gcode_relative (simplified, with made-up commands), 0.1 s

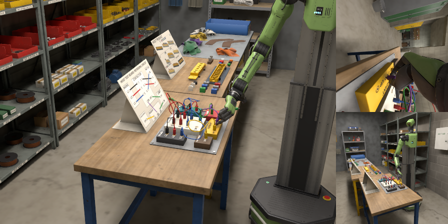R 443 -377 861, 39 -59 -71, 85 53 3, 0, tips 11 40 122, 15 62 126, 6 45 62, -10 43 56. Base. Camera 2150 201 1676, -82 -41 -40, -46 89 1

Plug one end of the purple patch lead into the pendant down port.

G91 G1 X0.6 Y-0.8 Z-0.6 A0.1 B0.3 C-0.1 S0.0
